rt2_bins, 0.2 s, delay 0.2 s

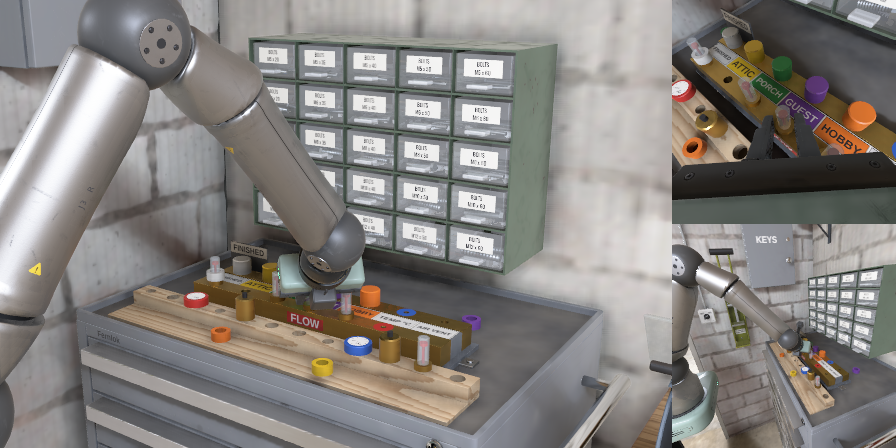R 603 -10 54, 57 54 -62, 69 -72 0, 23. Camera -329 -656 493, 81 52 -28, 54 -84 0

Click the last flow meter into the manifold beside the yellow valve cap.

0 114 113 133 119 138 128 201
